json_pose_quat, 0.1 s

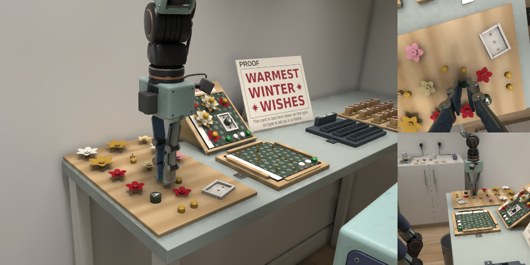R 520 -14 38, 0 0 -100, -100 6 0, 12. Base. Camera 1 422 363, 66 -67 -34, -70 -71 4
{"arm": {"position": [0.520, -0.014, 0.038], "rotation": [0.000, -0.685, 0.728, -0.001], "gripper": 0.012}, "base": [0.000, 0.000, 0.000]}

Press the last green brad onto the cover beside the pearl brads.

{"arm": {"position": [0.511, -0.031, 0.063], "gripper": 0.000}}
